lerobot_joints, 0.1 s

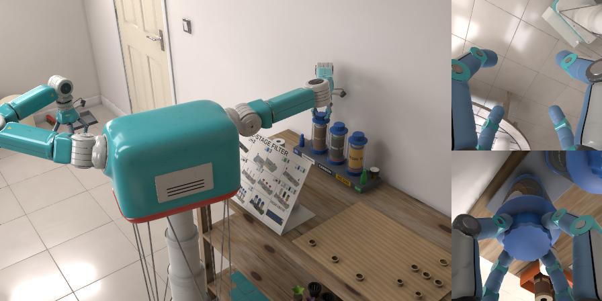R joints 3 95 -12 59 -80 84 48, 285 -766 225, 0 0 -100, -18 98 0, 44, tips 0 -28 122, 29 0 123, 0 29 123, -28 0 123. L joints 76 79 -53 125 -73 98 -31, 355 295 346, 0 0 -100, -9 -100 0, 80, tips 0 46 123, 47 0 123, 0 -47 123, -46 0 123. Torso joints 582. Base. Camera -1408 338 1259, 80 -30 -52, -38 -92 -5
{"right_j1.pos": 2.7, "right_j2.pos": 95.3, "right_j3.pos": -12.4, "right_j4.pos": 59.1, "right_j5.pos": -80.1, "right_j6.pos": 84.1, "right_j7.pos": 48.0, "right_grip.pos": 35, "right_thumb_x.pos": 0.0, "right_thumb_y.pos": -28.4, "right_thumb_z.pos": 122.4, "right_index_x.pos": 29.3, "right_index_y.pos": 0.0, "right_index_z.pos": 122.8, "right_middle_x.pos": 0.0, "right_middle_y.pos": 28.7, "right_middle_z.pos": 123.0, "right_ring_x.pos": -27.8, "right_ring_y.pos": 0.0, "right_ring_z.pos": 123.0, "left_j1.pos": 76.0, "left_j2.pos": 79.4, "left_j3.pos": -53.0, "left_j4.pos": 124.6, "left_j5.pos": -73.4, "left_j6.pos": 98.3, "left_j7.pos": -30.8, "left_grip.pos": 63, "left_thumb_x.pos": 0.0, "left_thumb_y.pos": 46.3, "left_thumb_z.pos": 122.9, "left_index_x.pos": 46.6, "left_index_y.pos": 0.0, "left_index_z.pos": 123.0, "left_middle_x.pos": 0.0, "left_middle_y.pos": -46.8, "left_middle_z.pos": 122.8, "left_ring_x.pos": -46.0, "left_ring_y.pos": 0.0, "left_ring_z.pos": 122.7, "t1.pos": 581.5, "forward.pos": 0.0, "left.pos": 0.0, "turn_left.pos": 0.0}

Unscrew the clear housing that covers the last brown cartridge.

{"right_j1.pos": 2.8, "right_j2.pos": 95.5, "right_j3.pos": -13.0, "right_j4.pos": 58.9, "right_j5.pos": -79.7, "right_j6.pos": 83.8, "right_j7.pos": 58.3, "right_grip.pos": 38, "right_thumb_x.pos": 0.0, "right_thumb_y.pos": -31.4, "right_thumb_z.pos": 121.4, "right_index_x.pos": 32.3, "right_index_y.pos": 0.0, "right_index_z.pos": 121.8, "right_middle_x.pos": 0.0, "right_middle_y.pos": 31.7, "right_middle_z.pos": 122.0, "right_ring_x.pos": -29.9, "right_ring_y.pos": 0.0, "right_ring_z.pos": 122.0, "left_j1.pos": 76.0, "left_j2.pos": 79.4, "left_j3.pos": -53.0, "left_j4.pos": 124.6, "left_j5.pos": -73.4, "left_j6.pos": 98.3, "left_j7.pos": -30.7, "left_grip.pos": 63, "left_thumb_x.pos": 0.0, "left_thumb_y.pos": 45.7, "left_thumb_z.pos": 122.9, "left_index_x.pos": 47.0, "left_index_y.pos": 0.0, "left_index_z.pos": 123.0, "left_middle_x.pos": 0.0, "left_middle_y.pos": -47.1, "left_middle_z.pos": 122.8, "left_ring_x.pos": -45.6, "left_ring_y.pos": 0.0, "left_ring_z.pos": 122.7, "t1.pos": 581.5, "forward.pos": 0.0, "left.pos": 0.0, "turn_left.pos": 0.0}
